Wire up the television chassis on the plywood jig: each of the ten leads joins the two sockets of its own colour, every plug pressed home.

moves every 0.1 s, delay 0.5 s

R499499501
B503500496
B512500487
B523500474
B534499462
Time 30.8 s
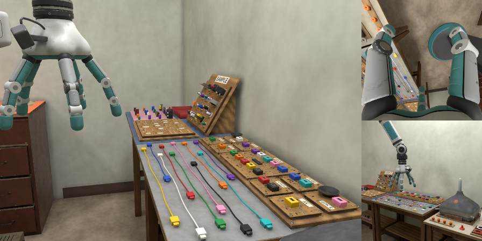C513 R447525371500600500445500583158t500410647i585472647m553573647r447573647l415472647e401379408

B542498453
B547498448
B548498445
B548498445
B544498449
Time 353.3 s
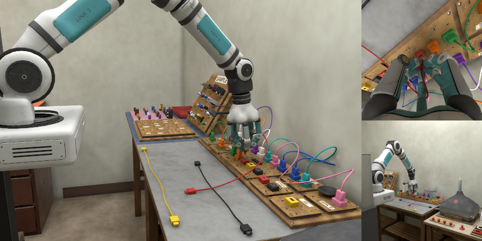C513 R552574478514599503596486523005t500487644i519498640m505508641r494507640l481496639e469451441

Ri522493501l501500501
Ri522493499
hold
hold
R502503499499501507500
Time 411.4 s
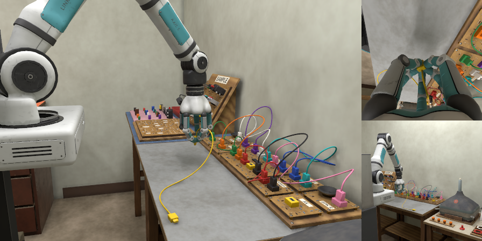C513 R521570479505600500597495477006t500489644i514500641m506509640r494509641l486499641e453438440

R534511499500493499500
R515513500500498499500
R503508500
hold
hold
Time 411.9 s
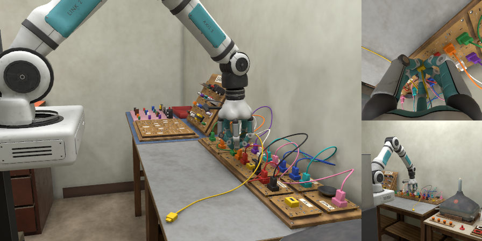C513 R551571467507600503598493520006t500489644i514500641m506509640r495509641l486499641e469449436

hold
hold
Ri478504483l523504482
Ri509497499l491497499
hold
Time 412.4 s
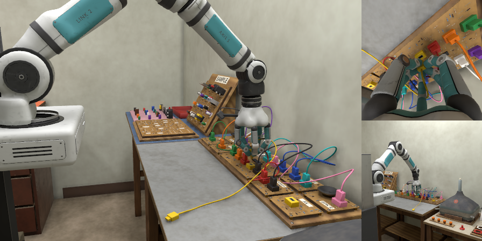C513 R555575467508600502597492522006t500489644i514500641m506509640r495509641l486499641e473453437

Ri520494508l480494508
Ri520493508m481474469l480493508
Ri520493506r519473467l480493506
Ri521492504r519473468l479492504
Ri522492503l478493503
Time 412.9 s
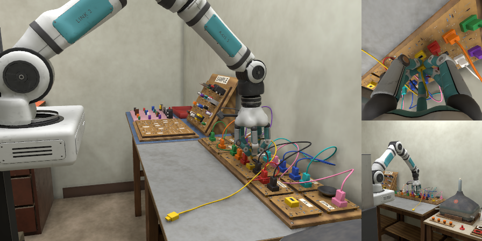C513 R555575468508600502597492521006t500488645i516499640m506508640r495508641l484498640e473453437

Ri522493502l478493501
Ri522493499l478493499
hold
hold
R501503499499501503500
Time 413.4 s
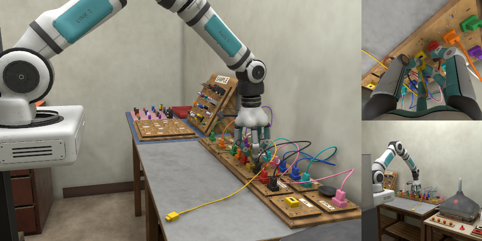C513 R555575467508600503597492521005t500487645i548488649m506508640r495508641l451487650e473453437

R502507499498501505500
R501508499498501504500
R500506499
R499505499
R499504499
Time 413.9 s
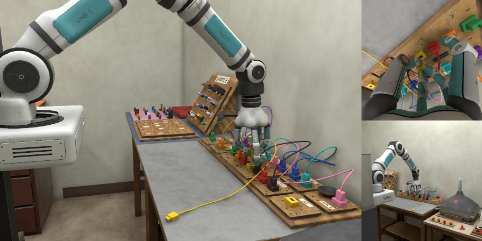C513 R556576468506600502598494521005t500487645i569481648m506508640r495508641l430480649e474454437

R499504499
R500504499
hold
hold
hold
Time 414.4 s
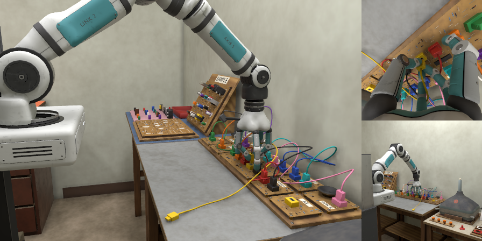C513 R556580467503600500598498520005t500487645i570481648m506508640r495508641l430480649e476457438

hold
R499502499
R499503499
R499505499
R499507499
R499509499
R499510499
R499512499
R499513499i522493493l483494494
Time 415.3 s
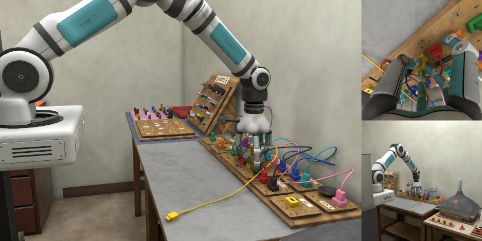C513 R556581467503600500598497520005t500487645i570481648m506508640r495507640l430480649e477458439

R499514499
R499515499i521492493l483494493
R499517499i516494491l485495492
R499520499i509497495
R499522499i504499497
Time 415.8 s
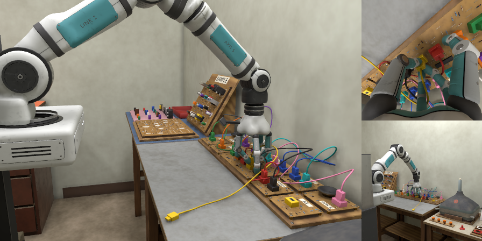C513 R556582467502600502598497520005t500487645i572480647m505507640r495507640l427479648e478459438

R502501500
R500501499
Ri499500500
hold
hold
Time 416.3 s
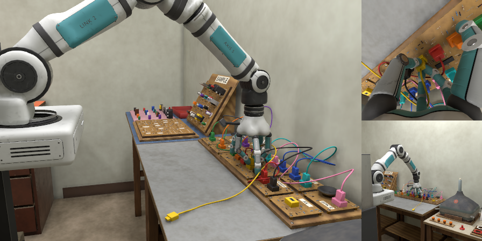C513 R556583467503600501598497520005t500487644i597471638m505507639r495507640l408472640e478460439

hold
hold
R499502499t500530476m483477474r517476474
Rt500502494m503504498r495507504
Rt500487497i500500501m506508500r491512506l500500501
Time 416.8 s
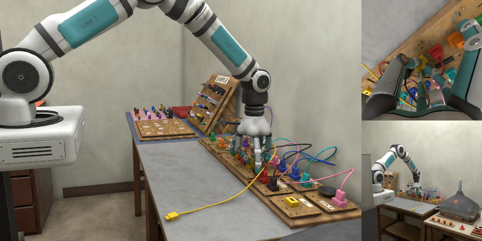C513 R556582467502600500598498520005t500486644i596472638m505507639r495507640l404471638e478459439

Rt500487497
Rt500487496m506508500r491513505
Rt500486503i500499502m508511503r492512503l500499501
Rt500491505i499498502m508511506r496507501l500499502
Rt500495507i498498503m504506506r499502500l501499503
Ri499499502l501499502
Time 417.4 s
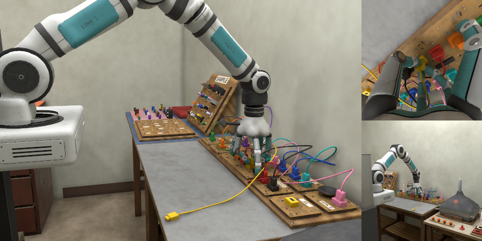C513 R556583468503600500598498520022t500477641i596472638m509512638r489515644l404471638e478459439

Rm501501503
Ri500499501
Rm501502502
R499499499
Rt500502500i488504505m501502501r499501500l512504506
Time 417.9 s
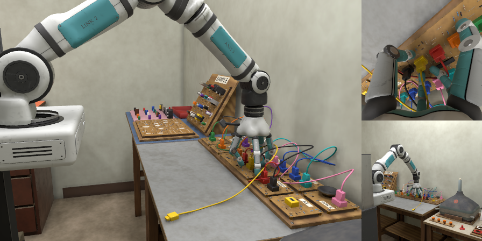C513 R556583467503600500598497520044t500465647i596470641m516521644r483523647l404469641e478459439

R499497499t500504500i485505505m501502501l516505506
R500493499t500504500i483506504l517505505
R500487499i487504502l514504502
R499482499i489504500l512503500
R494479498i489503500l510503500
R486478496i489504500l510503500
R469477490i489503500l510504500
